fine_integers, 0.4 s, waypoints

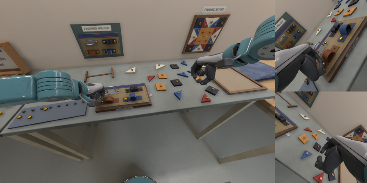R 471 -309 132, 0 0 -100, 100 0 0, 4, tips 18 33 107, 18 61 108, 6 44 74. L 505 119 30, 2 -1 -100, -95 31 -2, 0, tips 17 -40 104, 20 -50 105, 7 -44 65. Base. Head -9 46. Camera 204 -12 382, 69 -11 -71, -15 -99 0
47128,-30885,13181,-22234,-22179,-42,437,1789,3276,10652,1794,6067,10818,644,4360,7448,50454,11943,3003,-18352,25361,-288,0,1722,-4001,10413,1965,-5027,10532,691,-4416,6530,0,0,0,-1528,7978

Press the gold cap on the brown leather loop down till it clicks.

47296,-30898,13167,-22229,-22173,-31,395,1802,3282,10652,1778,6047,10804,625,4305,7411,50227,12096,2855,-18397,25423,17,4,2126,-6313,8946,2458,-3026,9069,692,-4518,6274,3,-2,-1,-1537,7978
